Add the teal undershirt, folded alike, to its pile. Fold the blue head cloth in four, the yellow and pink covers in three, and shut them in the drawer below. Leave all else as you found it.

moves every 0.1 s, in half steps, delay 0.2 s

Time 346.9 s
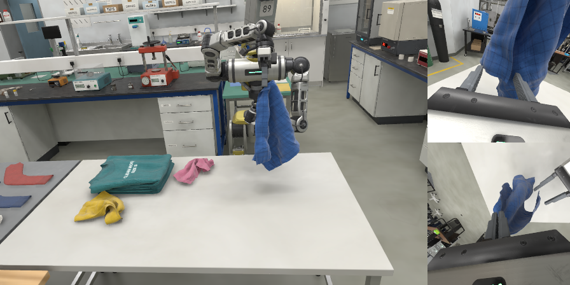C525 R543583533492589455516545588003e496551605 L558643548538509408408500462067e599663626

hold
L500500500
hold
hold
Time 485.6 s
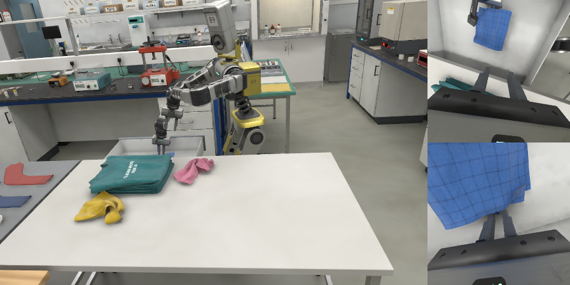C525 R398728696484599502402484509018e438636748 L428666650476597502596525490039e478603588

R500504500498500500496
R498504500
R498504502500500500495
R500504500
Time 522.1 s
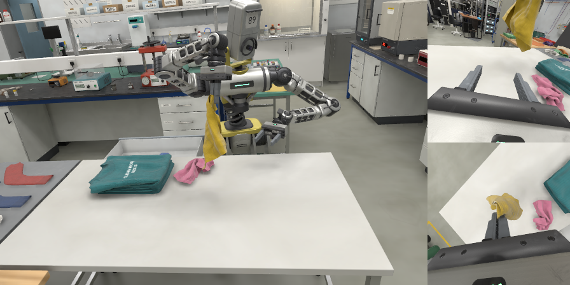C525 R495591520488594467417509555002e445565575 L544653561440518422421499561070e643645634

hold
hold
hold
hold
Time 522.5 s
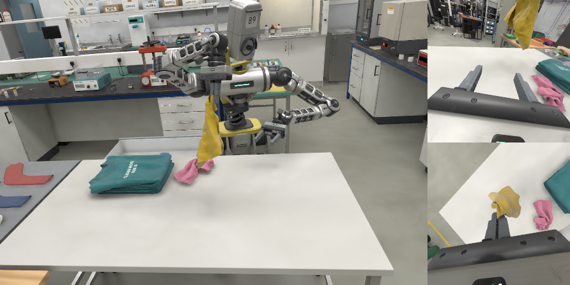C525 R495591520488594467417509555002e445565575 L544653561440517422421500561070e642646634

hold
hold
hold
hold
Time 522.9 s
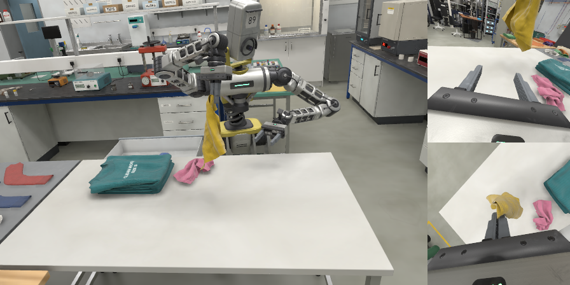C525 R495591520488594467417509555002e445565575 L544653561440517422421500561070e642646634

hold
hold
hold
hold
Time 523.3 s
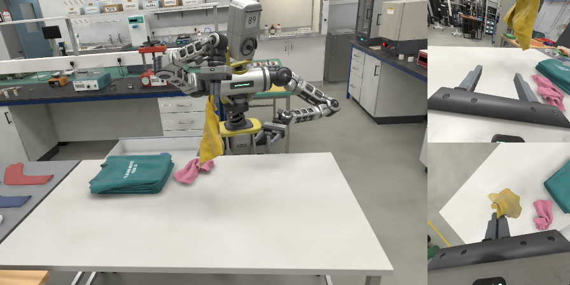C525 R495591520488594467417509555002e445565575 L544653561440517422421500561070e642645634

hold
hold
hold
hold
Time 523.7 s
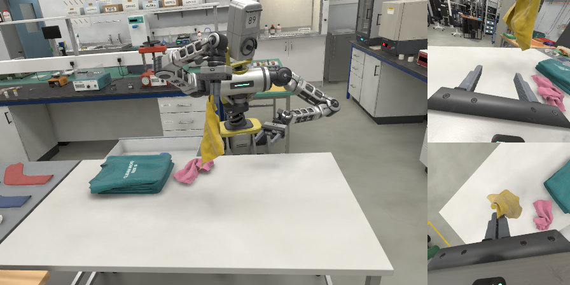C525 R495591520488594467417509555002e445565575 L544653561440517422421500561070e643645634

hold
hold
hold
hold
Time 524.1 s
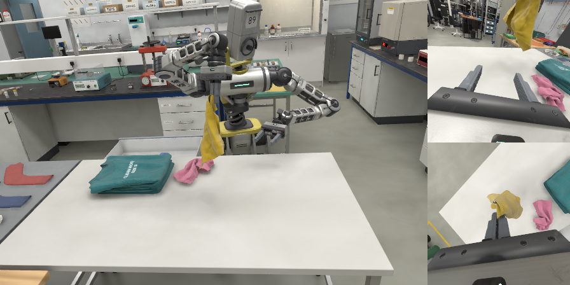C525 R495591520488594467417509555002e445565575 L544653561440517422421500561070e643645634

hold
hold
hold
hold
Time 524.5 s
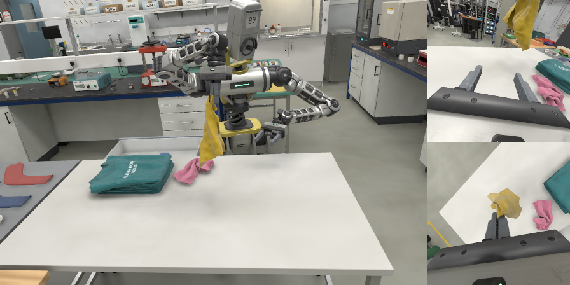C525 R495591520488594467417509555002e445565575 L544653561440517422421500561070e643645634

hold
hold
hold
hold
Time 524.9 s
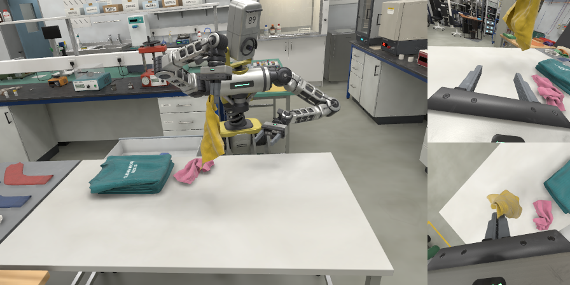C525 R495591520488594467417509555002e445565575 L544653561440517422421500561070e643645634

hold
hold
hold
hold
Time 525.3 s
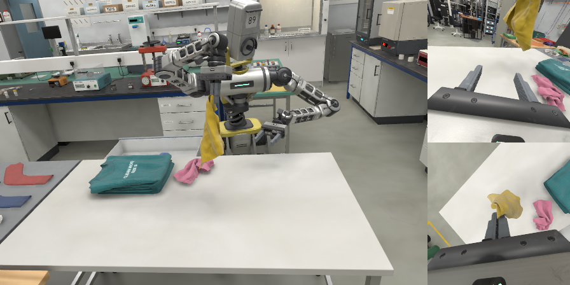C525 R495591520488594467417509555002e445565575 L544653561440517422421500561070e643645634

hold
hold
hold
hold
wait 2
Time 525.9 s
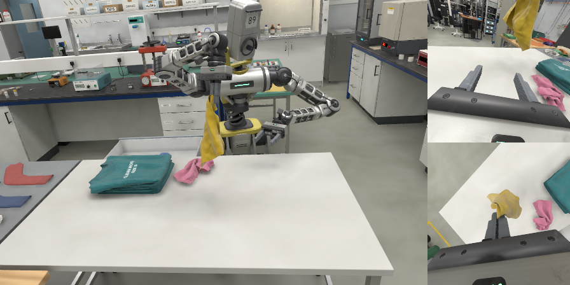C525 R495591520488594467417509555002e445565575 L544653561440517422421500561070e643645634

hold
hold
L497494483500502500497
L494486466500506502494
L490478447498508502500
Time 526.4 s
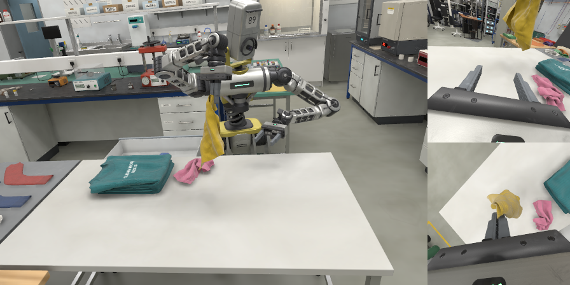C525 R495591520488594467417509555002e445565575 L544653561440517422421500561070e643645634

L486474434498510502495
L483470429497512504500
L481470431497512504497
L480470435498512502500
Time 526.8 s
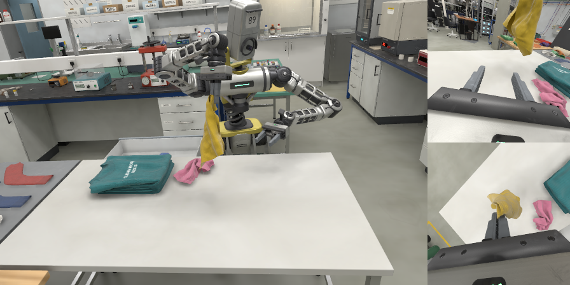C525 R495591520488594467417509555002e445565575 L542648548435515426425500566059e641642621

L477472439498512502495
L477472441497512504500
L474472444497512504500
L472474446498510502500
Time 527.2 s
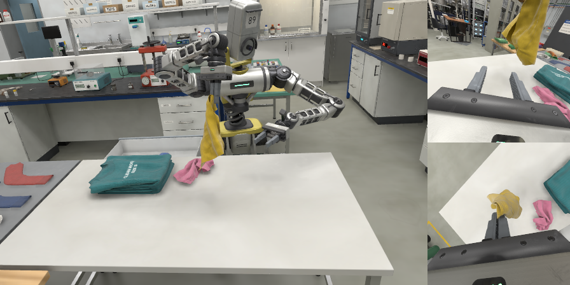C525 R495591520488594467417509555002e445565575 L538643536429513431431500572051e639637611

L470476447498508502497
L461476452498508502500
L452476454498508502500
L445476457500506502500
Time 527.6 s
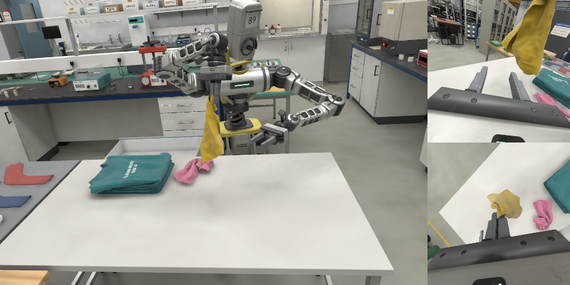C525 R495591520488594467417509555002e445565575 L531637522423510437437500578048e632629596

L441476460500506502500
L441480466498506502500
L446484471498506500500
L459488480500504500500
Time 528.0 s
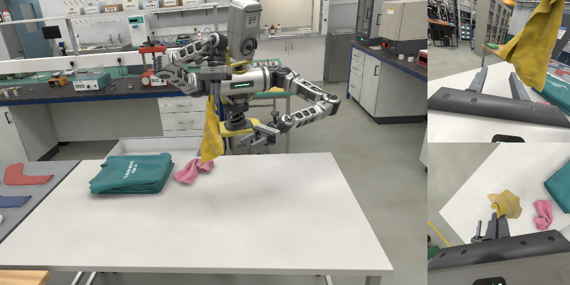C525 R495591520488594467417509555002e445565575 L518631513419508442441500581048e621624585

L472490486
L485496493
hold
hold
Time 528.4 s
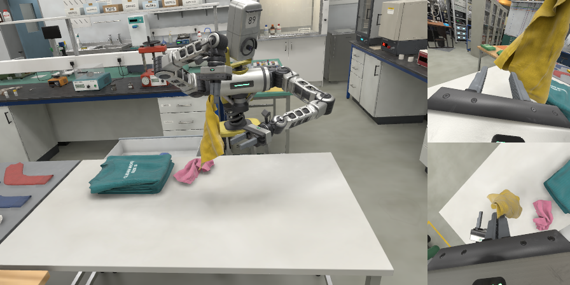C525 R495591520488594467417509555002e445565575 L511629509418507444444500583048e615622581

hold
L494502497500502500496
L489506492500502502493
L482508486
L477510481500500500497
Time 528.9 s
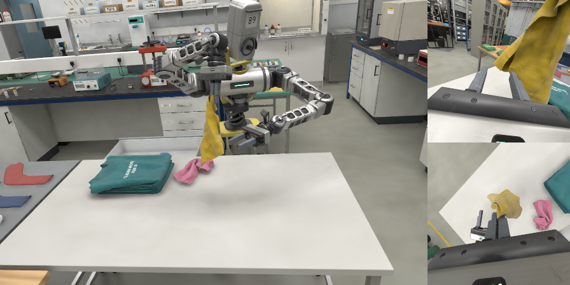C525 R495591520488594467417509555002e445565575 L509629509417507444444500583041e613622580

L473506481
L473504481
L473502481
L473500482
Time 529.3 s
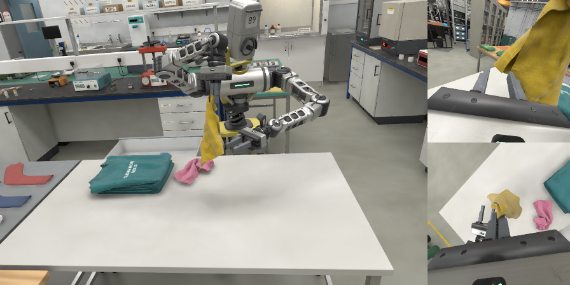C525 R495591520488594467417509555002e445565575 L505631505417507444444500583038e609622578

L474500485
L478500486
L486500489
L489500492
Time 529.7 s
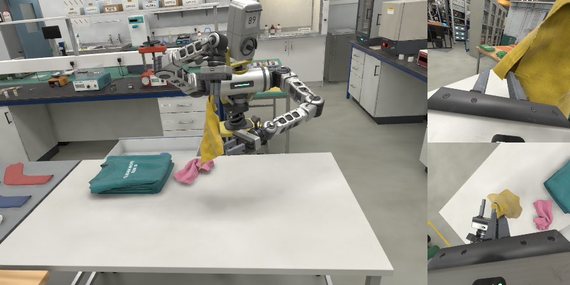C525 R495591520488594467417509555002e445565575 L499631501417507444444500583038e602621576

hold
hold
hold
hold
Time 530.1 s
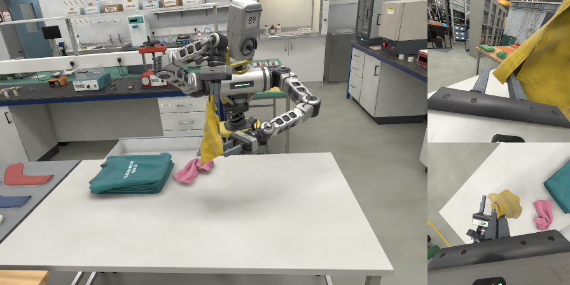C525 R495591520488594467417509555002e445565575 L497631500417507444444500583038e598621575

L500500500500500500462
hold
hold
hold
hold
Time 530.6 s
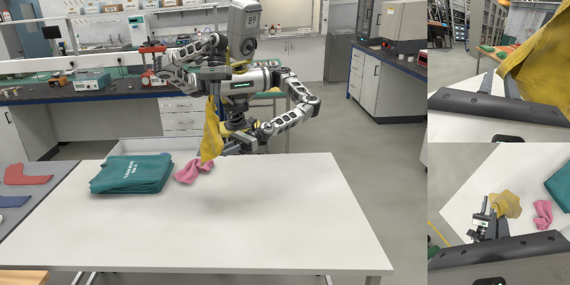C525 R495591520488594467417509555002e445565575 L497631500417507444444500583002e599621575

hold
hold
hold
hold
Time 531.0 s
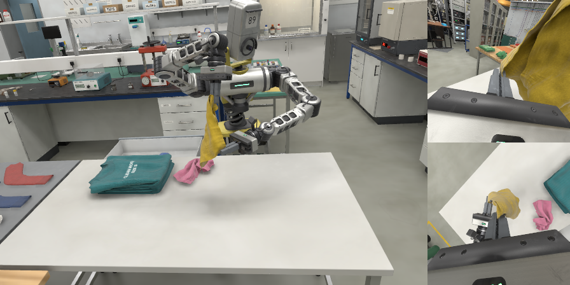C525 R495591520488594467417509555002e445565575 L497631500417507444444500583002e599621575

hold
hold
hold
hold
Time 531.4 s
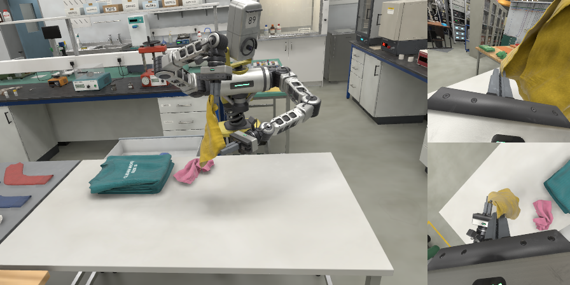C525 R495591520488594467417509555002e445565575 L497631500417507444444500583002e599621575

hold
hold
hold
hold
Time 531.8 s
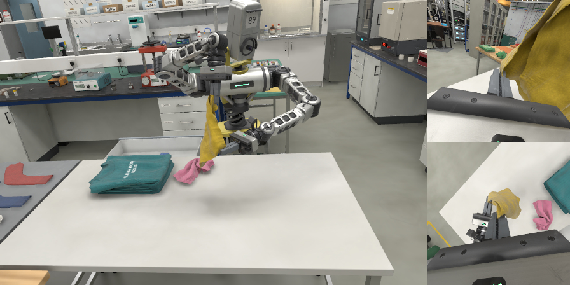C525 R495591520488594467417509555002e445565575 L497631500417507444444500583002e599621575

hold
hold
hold
hold
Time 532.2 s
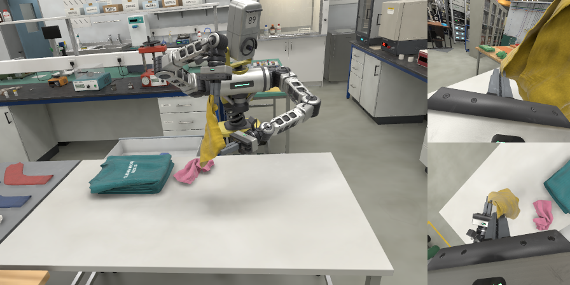C525 R495591520488594467417509555002e445565575 L497631500417507444444500583002e599621575

hold
hold
hold
R500500500502492500500 L508498502501502496500
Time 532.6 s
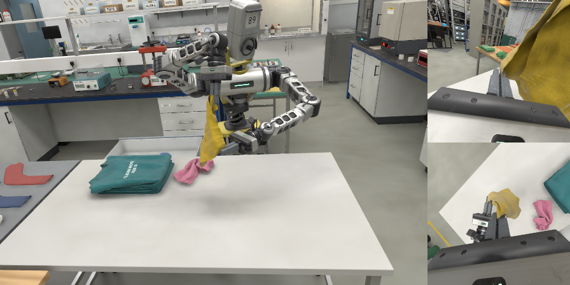C525 R495591520488594467417509555002e445565575 L497631500417507444444500583002e599621575

R502500498504484501500 L517498505502504490500
R503500496504476503500 L529496508505506487500
R503502496506470503500 L537496511507508483500
R502504498507466503500 L540496512508508479500
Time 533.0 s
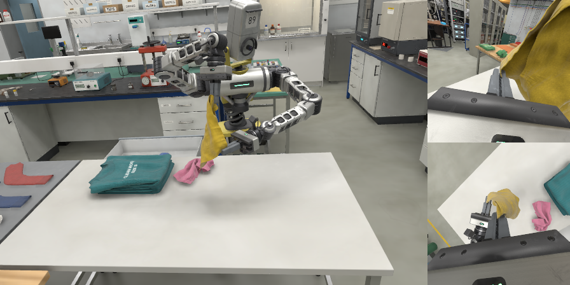C525 R495591520489594468414508551002e445565575 L498631500417510445445501584002e600617575

R504504501507466503500 L540496512508508479500
R504504501506466503500 L540494514508508479500
R506504501506466501500 L540494516508508479500
R506506501508466502500 L539494518508508479500
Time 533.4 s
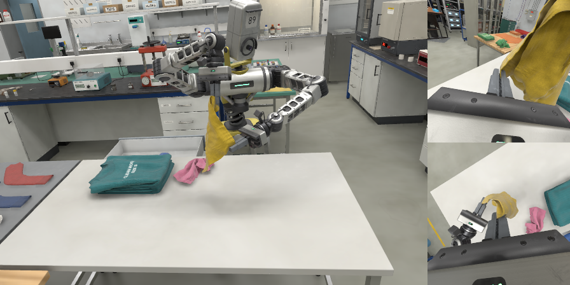C525 R496592520494595470404503529002e444567574 L507630503416524451450503587002e605598575

R504506499507466503500e500502498 L537496517508508479500e492426519
R504506499505466505500 L537496517509508477500e488432520
R506504503505466505500 L537494519509508477500e484434521
R505508505505466505500 L537494521507508477500e481436525
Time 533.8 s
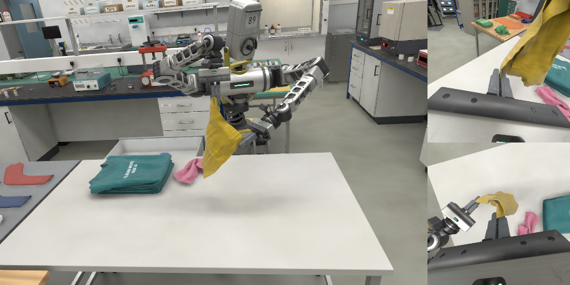C525 R497593520500597474400501504002e444568573 L515629506419539457456505590002e605580579

R507508507505466507500 L537494521505506476500e481440527
R506512509505466507500 L538492524505506476500e484448528
R508512512505466507500 L538490526505506474500e488454528
R508514514505468507500 L538492526505506474500e493460527
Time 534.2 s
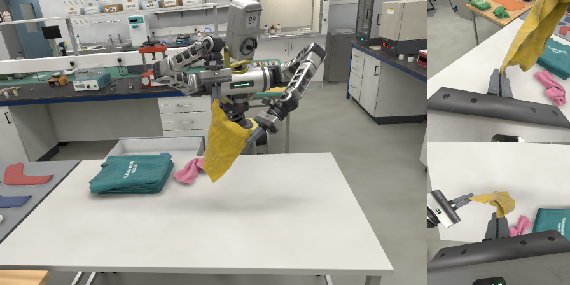C525 R498594521502598478402497478002e444569572 L524628510425555464461508592002e602566584

R509514516504468509500 L538492526505504476500e493462527
R511516516504466509500 L537492528505504476500e493464527
R513518519507466507500 L537492530505506474500e493468527
R511520518507466507500 L535492529505506474500e497472526
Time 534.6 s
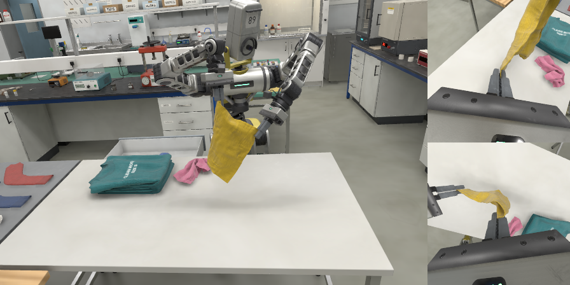C525 R500598524501598482413492452002e445571571 L533626517436570469467511594002e600555592

R511518518505466507500e500498500 L535494529505506476500e499476524
R511518518505466507500e501490504 L533494529505506476500e502478523
R511518516502468509500e504494503 L533494529505504476500e500482520
R511520514500468508500e505502497 L531494528503504476500e500482522
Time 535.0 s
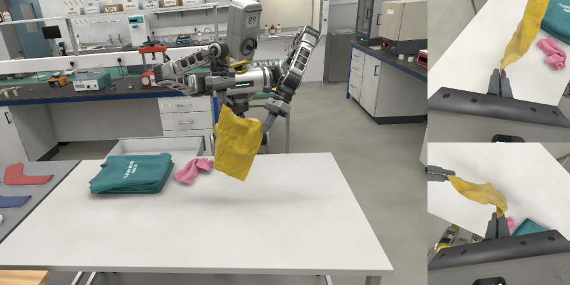C525 R502601528500599486426490433002e445572571 L540624522447581473472513595002e600551596

R511520514500466510500e505506497 L531496528500504478500e500482522
R511522514500466510500e505506495 L529496528500502478500e498482522
R513522515498468510500 L529496528502502478500e496482522
R513524515498468510500 L527494528502502478500e496482522
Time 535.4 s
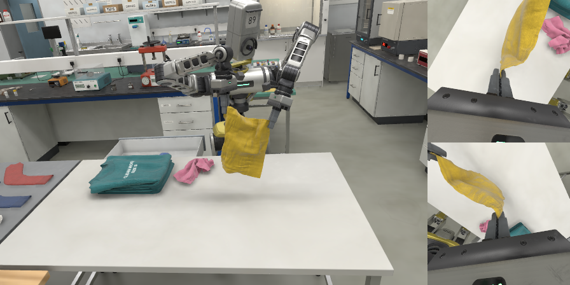C525 R505606531496599486449486415002e446572570 L548623529463590476478516596002e600546602

R513524515498466510500 L529496528502502478500e498484520
R516526513498466510500 L529496530500502478500e500486520
R516528513498466510500 L527496530500502478500e500490518
R515528515498468510500 L525496529500502478500e501490516
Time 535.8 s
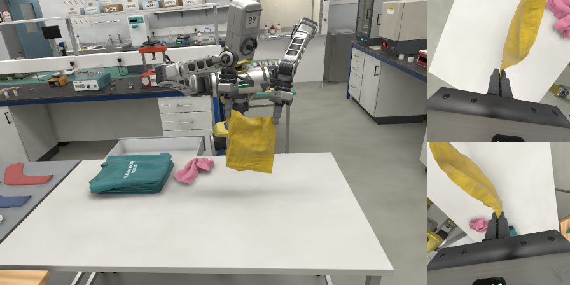C525 R508611534492598484469482407002e447573570 L553622535476594478481518597002e599543605

R517528516498468510500 L525498529502502478500e501492515
R518526514498470508500 L521498527502502480500e497492514
R514522513499474506500 L518498522501502482500e496492511
R508516510499480506500 L513498517501502486500e498494508
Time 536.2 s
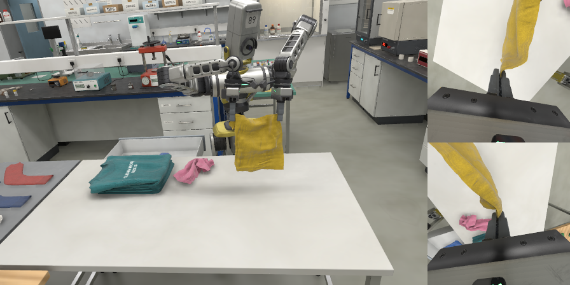C525 R511617537489597480494479402002e449574568 L559621541492597478486520597002e600541609

R507512505499486504500 L510500512502500490500e501498504
R506508503 L505500507501500496500e502500502
L502500502
L500500500
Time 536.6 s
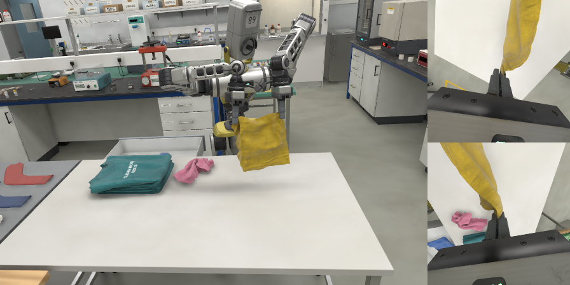C525 R513621539489597478511479403002e450575567 L562621545502598479489521597002e599540611

hold
hold
hold
hold
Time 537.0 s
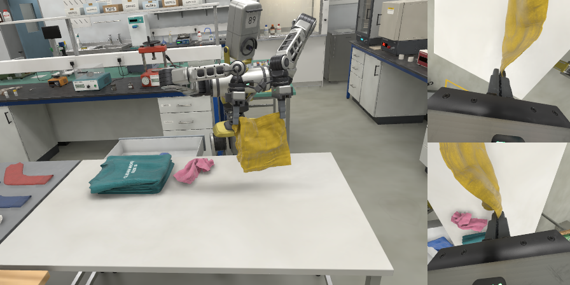C525 R514621540489597478511479403002e450575567 L562621545502598479489521597002e599540611

hold
hold
hold
hold
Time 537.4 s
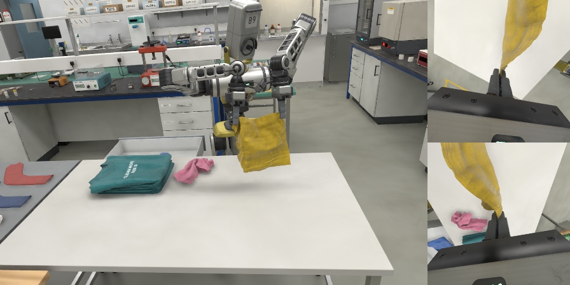C525 R514621540489597478511479403002e450575567 L562621545502598479489521597002e599540611

hold
hold
hold
hold
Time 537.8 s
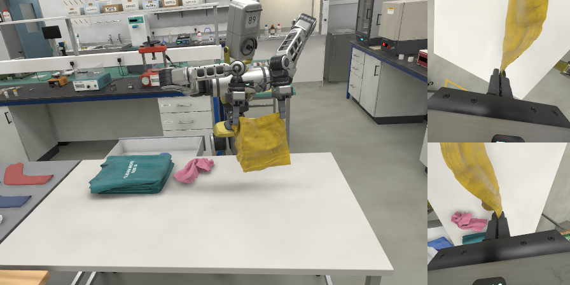C525 R514621540489597478511479403002e450575567 L562621545502598479489521597002e599540611

hold
hold
hold
hold
